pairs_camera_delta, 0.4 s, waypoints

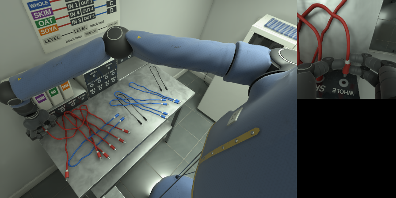R -544 169 913, -12 56 82, -62 60 -50, 8, tips 0 -15 157, 15 14 159, -15 16 160. Base. Camera 898, 10 -63 -77

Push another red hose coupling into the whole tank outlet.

position x=-11 y=-11 z=+5 rotation rx=+0.4 ry=-0.5 rz=+0.4 grip=-8 thumb thumb_x=+0 thumb_y=+11 thumb_z=-7 index index_x=+0 index_y=-10 index_z=-5 middle middle_x=+0 middle_y=-12 middle_z=-5 | base forward=+0 left=+0 turn_left=+0.0
